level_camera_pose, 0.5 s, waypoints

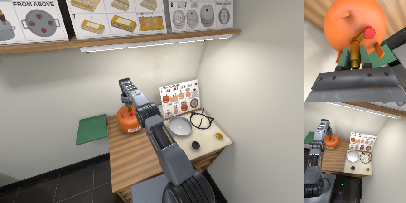R -181 596 645, 0 100 0, -26 0 -97, 27. Base. Camera 842, 0 66 75, 100 0 0
R455649411500600500474500403027 B500500500

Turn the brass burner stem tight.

R455649411499600501433500426016
